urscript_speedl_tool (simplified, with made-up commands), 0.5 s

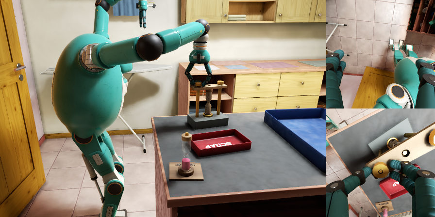R 157 284 1133, 0 100 0, 97 0 -23, 33, tips 0 -26 145, 12 24 146, -12 24 146. L -126 59 1737, 0 100 0, 16 0 -99, 126, tips 0 75 145, 12 -74 147, -12 -74 147. Base. Camera 1355, 0 34 94, 100 1 0

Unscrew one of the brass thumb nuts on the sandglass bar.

right: speedl(in_tool([0.002, 0.003, 0.000, 0.00, -0.01, 2.13]), a=5)
right: rq_move(189)
right: set_thumb([0.000, 0.000, 0.000])
right: set_index([0.000, 0.000, 0.000])
right: set_middle([0.000, 0.000, 0.000])
left: speedl(in_tool([0.000, 0.000, 0.000, 0.00, 0.00, 0.00]), a=5)
left: rq_move(0)
left: set_thumb([0.000, 0.000, 0.000])
left: set_index([0.000, 0.000, 0.000])
left: set_middle([0.000, 0.000, 0.000])
set_base([0.000, 0.000, 0.000])
